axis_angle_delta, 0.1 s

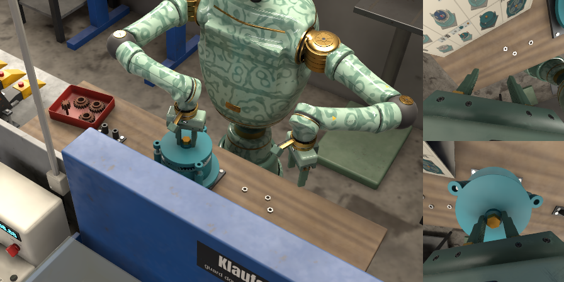R 424 -5 175, 0 0 -100, 37 -93 0, 35. L 388 350 220, 0 1 -100, -66 -75 0, 63. Base. Camera 1424 693 1404, -60 -37 -71, -54 84 3

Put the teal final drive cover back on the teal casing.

right position: 0.0 0.0 0.0; rotation: 0.34 -0.90 -0.25 0.1; gripper: 0.0
left position: 0.0 0.0 0.0
base: 0.0 0.0 0.0
